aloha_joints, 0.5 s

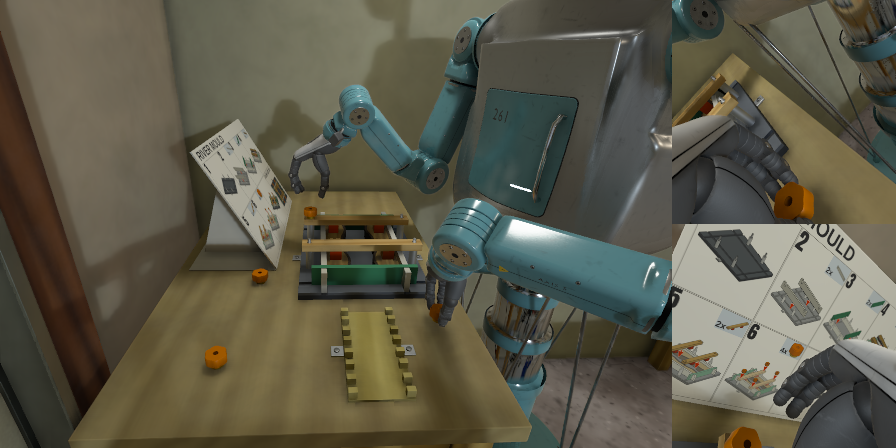R joints 15 7 -11 124 -24 -110 45, 429 -276 148, 1 -1 -100, 69 -73 1, 47, tips 15 15 124, 21 78 125, 4 78 126. L joints 33 39 -60 111 74 -69 -57, 292 92 43, 1 0 -100, 35 94 0, 27, tips 16 -27 124, 22 -69 125, 4 -68 125. Torso joints 383. Base. Camera 619 518 431, -28 -87 -41, -95 30 2
[0.573, 0.686, -1.040, 1.944, 1.297, -1.208, -1.000, 0.28, 0.016, -0.027, 0.124, 0.022, -0.069, 0.125, 0.004, -0.068, 0.125, 0.262, 0.118, -0.190, 2.164, -0.420, -1.923, 0.778, 0.49, 0.015, 0.015, 0.124, 0.021, 0.078, 0.125, 0.004, 0.078, 0.126, 0.383, 0.000, 0.000, 0.000]

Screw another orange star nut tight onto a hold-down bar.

[0.718, 0.720, -0.951, 2.156, 1.421, -1.370, -0.778, 0.13, 0.017, -0.042, 0.120, 0.021, -0.060, 0.123, 0.004, -0.062, 0.123, 0.262, 0.118, -0.190, 2.164, -0.420, -1.923, 0.778, 0.50, 0.014, 0.015, 0.124, 0.021, 0.078, 0.125, 0.004, 0.078, 0.126, 0.383, 0.000, 0.000, 0.000]
